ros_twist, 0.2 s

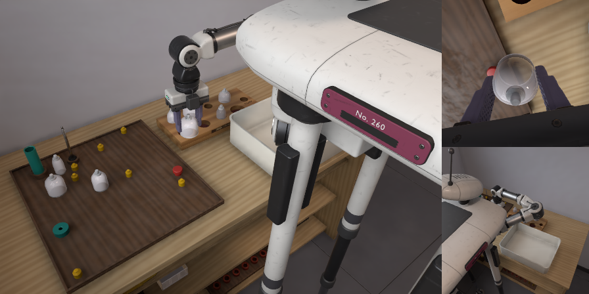R 550 97 908, 0 1 -100, -13 -99 -1, 52. Base. Camera -169 538 1528, 60 -47 -64, -61 -79 1

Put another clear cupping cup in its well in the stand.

twist: {linear: {x: 0.081, y: -0.225, z: 0.032}, angular: {x: 0.00, y: 0.00, z: 0.00}}
gripper: {position: 0.042}
cmd_vel: {linear: {x: 0.000, y: 0.000}, angular: {z: 0.00}}
